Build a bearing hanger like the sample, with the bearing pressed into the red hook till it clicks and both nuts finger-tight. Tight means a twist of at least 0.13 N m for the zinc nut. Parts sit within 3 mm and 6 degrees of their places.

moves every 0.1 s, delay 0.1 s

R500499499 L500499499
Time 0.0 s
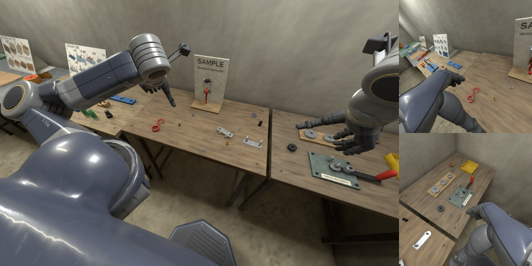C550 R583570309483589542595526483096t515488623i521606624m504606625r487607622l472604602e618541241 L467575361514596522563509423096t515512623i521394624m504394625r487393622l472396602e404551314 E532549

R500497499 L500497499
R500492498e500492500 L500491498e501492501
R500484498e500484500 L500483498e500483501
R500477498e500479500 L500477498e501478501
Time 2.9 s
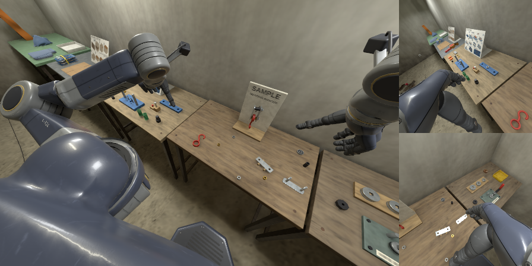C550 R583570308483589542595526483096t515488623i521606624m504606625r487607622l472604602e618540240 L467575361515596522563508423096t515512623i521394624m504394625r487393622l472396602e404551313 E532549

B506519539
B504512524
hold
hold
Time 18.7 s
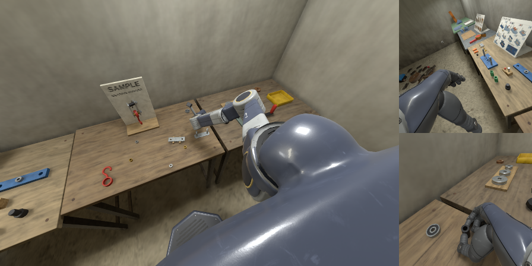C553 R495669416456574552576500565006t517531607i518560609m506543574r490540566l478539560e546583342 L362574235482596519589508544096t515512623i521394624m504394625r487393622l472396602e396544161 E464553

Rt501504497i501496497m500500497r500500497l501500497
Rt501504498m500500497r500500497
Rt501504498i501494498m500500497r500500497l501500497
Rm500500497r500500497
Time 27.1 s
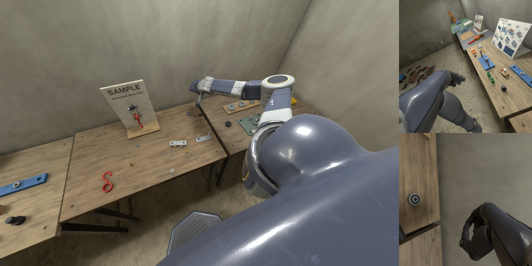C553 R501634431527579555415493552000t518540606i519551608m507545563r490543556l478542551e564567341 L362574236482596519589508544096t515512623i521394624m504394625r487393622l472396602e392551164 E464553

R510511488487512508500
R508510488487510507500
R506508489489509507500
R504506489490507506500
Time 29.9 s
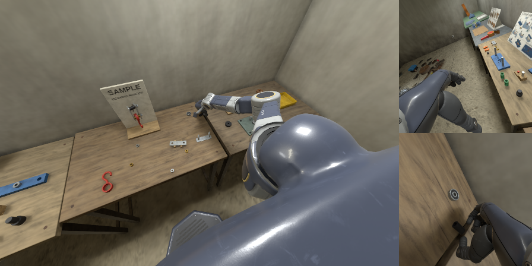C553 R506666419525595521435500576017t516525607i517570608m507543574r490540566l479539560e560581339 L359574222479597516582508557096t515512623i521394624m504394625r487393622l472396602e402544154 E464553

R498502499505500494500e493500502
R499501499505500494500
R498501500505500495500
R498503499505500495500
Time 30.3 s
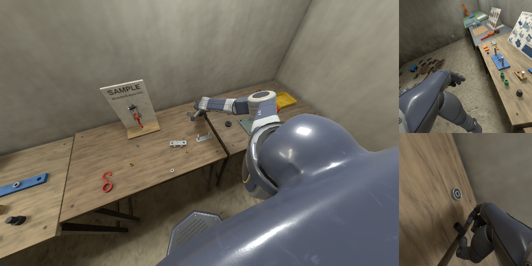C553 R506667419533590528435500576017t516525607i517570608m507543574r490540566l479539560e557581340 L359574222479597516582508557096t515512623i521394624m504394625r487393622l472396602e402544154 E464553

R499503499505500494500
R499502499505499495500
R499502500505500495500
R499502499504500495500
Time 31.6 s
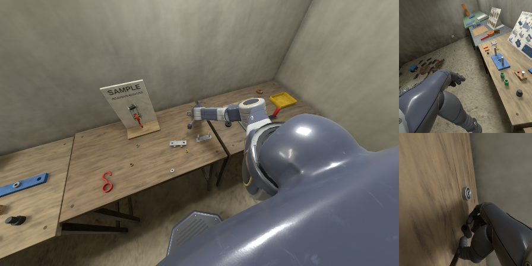C553 R505672420546580539435500576017t517525607i517569608m507543574r490540566l479539560e551588339 L359574222479597516582508557096t515512623i521394624m504394625r487393622l472396602e403544154 E464553

Ri501495500
Ri500495500
Ri500495500
Rt500502500i500495500
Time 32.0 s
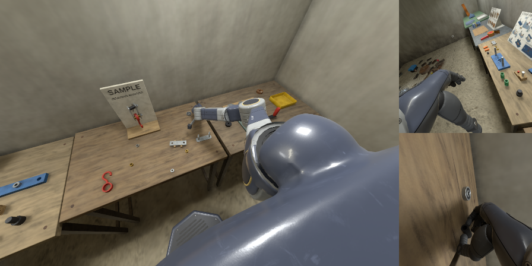C553 R505672420546580539435500576008t517530607i518563608m507543574r490540566l479539560e551588339 L359574222479597516582508557096t515512623i521394624m504394625r487393622l472396602e403544154 E464553

Rt500503500i501495500
Rt500500499i500499499
Rt500502498i500498498m500500499r500500499l500501499
Rt501504497i501496497m500500497r500500497l501500497
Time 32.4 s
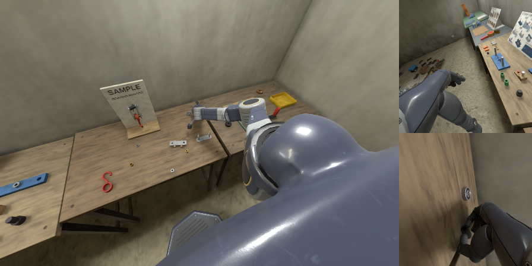C553 R505672420546580539435500576006t517530607i518560608m507543574r490540566l479539560e551588339 L359574222479597516582508557096t515512623i521394624m504394625r487393622l472396602e403544154 E464553

Rl501500497
Rt500504499i501495498m500500497r500500497l501500497
Rt500503499m500500497r500500497l501500497
Rm500500497r500500497
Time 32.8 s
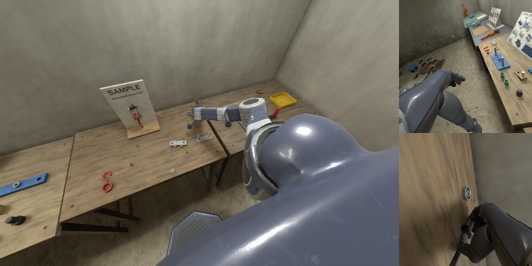C553 R505672420546580539435500576005t518532606i518560608m507543570r490540562l479539556e551588339 L359574222479597516582508557096t515512623i521394624m504394625r487393622l472396602e402544154 E464553

Rm500500497r500500497l500500498
hold
R501498500i501494498m500500497r500501497l500501498
R501491499498502502500
R501484498496505505500m500500497l500501498e505488504
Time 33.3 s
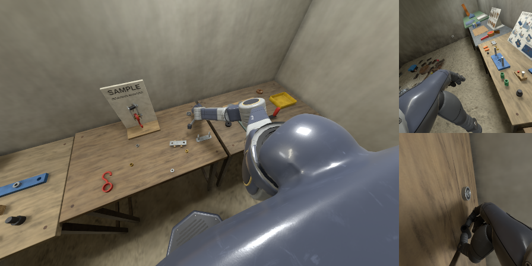C553 R505672420546580539435500576005t518532606i518560608m507543567r490540559l479539554e551588339 L359574222479597516582508557096t515512623i521394624m504394625r487393622l472396602e403544154 E464553

R501482495495508508500e507487503
R502483492493510510500m500501498r499501499l500501499
R502485488492512511500
R503487486493512511500
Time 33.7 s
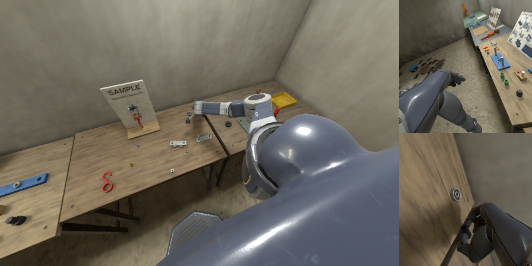C553 R505665418540587528444499583005t518532607i518560608m507544563r490541557l479541551e555583340 L359574222479597516582508557096t515512623i521394624m504394625r487393622l472396602e403544154 E464553

R502490484494512511500m500501500r500502499l500501500
R502491484494512512500
R503493483494512513500
R503494482495512513500e516502493
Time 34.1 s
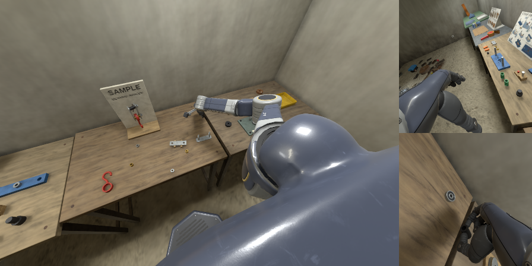C553 R505661411528595513460499592006t518532607i518560608m507545563r490543556l478542551e562583338 L359574222479597516582508557096t515512623i521394624m504394625r487393622l472396602e403544154 E464553

R503495482496511512500
R503495482496511512500
R502495481496512513500
R503496481497512513500
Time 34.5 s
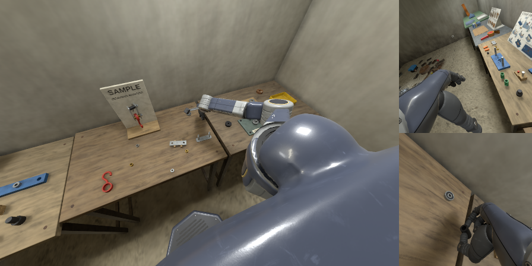C553 R505659402510599503477500597006t518532607i518560608m507545563r490543556l478542551e570585333 L359574222479597516582508557096t515512623i521394624m504394625r487393622l472396602e402544154 E464553

R503497481498512514500
R503497481499512513500
R503497481499511513500e515515479
R503498480500511513500e514516477
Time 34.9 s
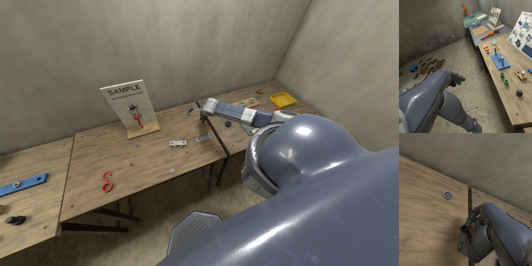C553 R505657395492600499493500600006t518532607i518560608m507545563r490543556l478542551e578591325 L358574223479597516582508557096t515512623i521394624m504394625r487393622l472396602e402544154 E464553

R503499479501512513500e513519473
R503498479501512514500
R502498480501511514500
R502499480502511513500
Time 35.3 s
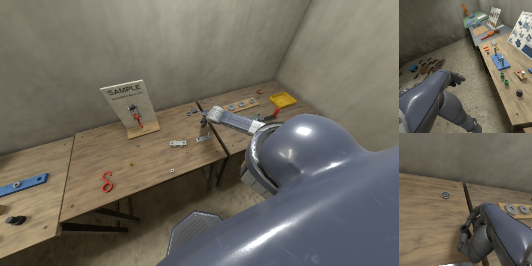C553 R505656386469595504514500599006t518532607i518560608m507545563r490543556l478542551e583600313 L358574223479597516582508557096t515512623i521394624m504394625r487393622l472396602e402544154 E464553

R503499479503512513500
R503499479504512512500e499524459
R502498479504511512500e499518462
R501498479504511513500e501511467
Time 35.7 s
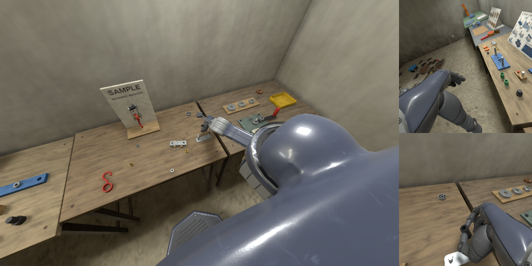C553 R506656377453587516532500595006t518532607i518560608m507545563r490543556l478542551e584611295 L358574223479597516582508557096t515512623i521394624m504394625r487393622l472396602e402544155 E464553

R501499480505512512500e509498480
R501500479506512512500e517485497 L501499499
R502500479506512512500e518480506
R502499479506511512500e513484507
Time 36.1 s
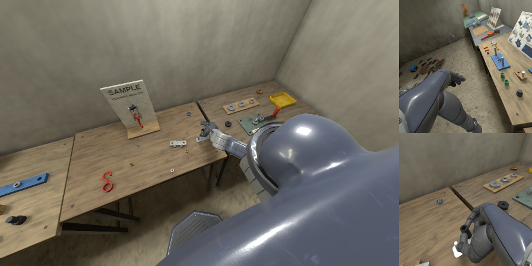C553 R506655369442575532548500588006t518532607i518560608m507545563r490543556l478542551e588611286 L358574223479597516582508557096t515512623i521394624m504394625r487393622l472396602e402544155 E464553

R501499482506510510500e507491505
R501499486506508508500e502497503
R501499492503505505500e500499502
R501500497
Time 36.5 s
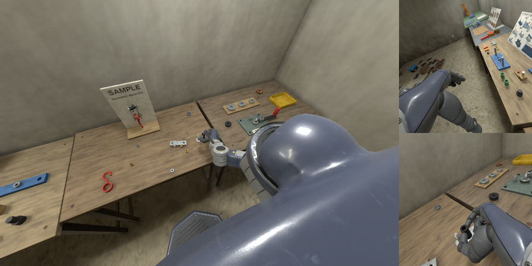C553 R506654362437562548561500580006t518532607i518560608m507545563r490543556l478542551e591607288 L358574223479597516582508557096t515512623i521394624m504394625r487393622l472396602e402544155 E464553

hold
hold
hold
hold
R496500504503500501500e497501508
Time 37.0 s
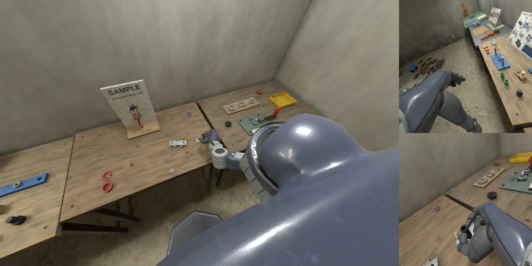C553 R506654361437561549562501578006t518532607i518560608m507545563r490543556l478542551e591607288 L358574223479597516582508557096t515512623i521394624m504394625r487393622l472396602e402544155 E464553

R491501508505500503500e494502515
R489501509505500504500t499502499i501494496e492505511
R490501509505500503500
R492501507504500502500
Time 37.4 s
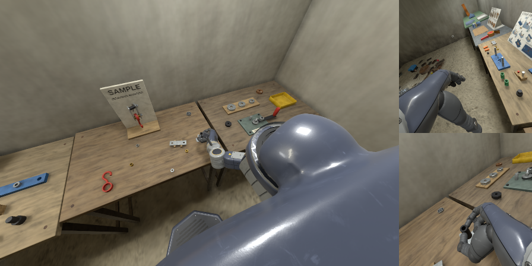C553 R502654364435556552562499579006t518532607i518560608m507545563r490543556l478542551e589608293 L358574223479597516582508557096t515512623i521394624m504394625r487393622l472396602e402544155 E464553

R494501505503500502500
R496500504
R497500503501500501500
R499501501
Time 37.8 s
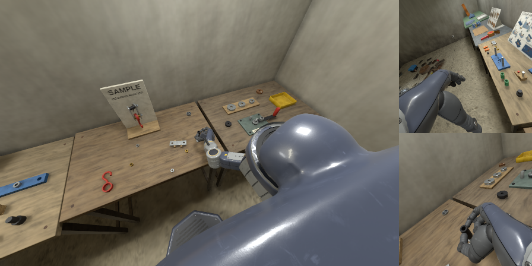C553 R499654367434552554562497578006t518532607i518560608m507545563r490543556l478542551e586611293 L358574223479597516582508557096t515512623i521394624m504394625r487393622l472396602e402544155 E464553

R500502500
R501504499
R501504499
R501503499
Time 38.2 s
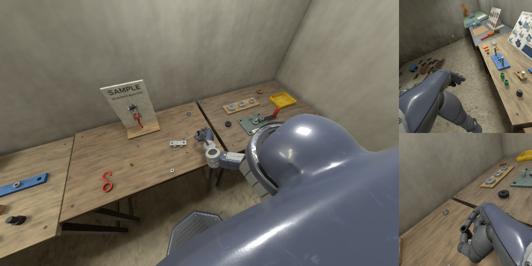C553 R498655368433551555562497579006t518532607i518560608m507545563r490543556l478542551e585612293 L358574223479597516582508557096t515512623i521394624m504394625r487393622l472396602e402544155 E464553

hold
hold
hold
R501505499
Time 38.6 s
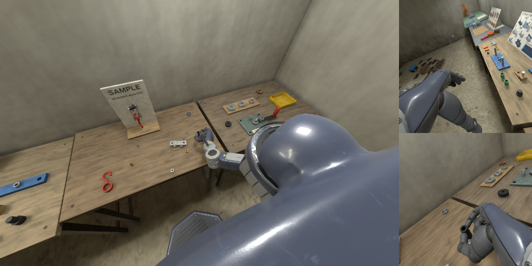C553 R498657368434551555562497579006t518532607i518560608m507545563r490543556l478542551e585612293 L358574223479597516582508557096t515512623i521394624m504394625r487393622l472396602e402544155 E464553

R501511499
R501514500
R501514500
R501513499e494508492
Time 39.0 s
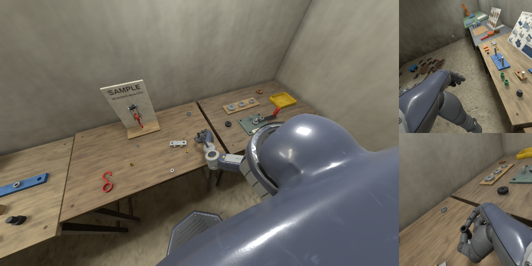C553 R498661368433551555562497579006t518532607i518560608m507545563r490543556l478542551e584613292 L358574223479597516582508557096t515512623i521394624m504394625r487393622l472396602e402544155 E464553

R501511499e494509488
R500506499e496506492
hold
R501500499
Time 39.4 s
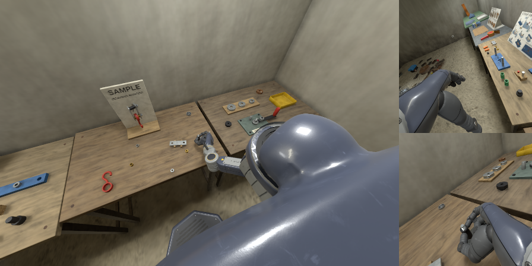C553 R498666368433551555562497579006t518532607i518560608m507545563r490543556l478542551e582616289 L358574223479597516582508557096t515512623i521394624m504394625r487393622l472396602e402544155 E464553

hold
Ri501496498
R501499500t500501499i500499499
Rt500499500i500501500
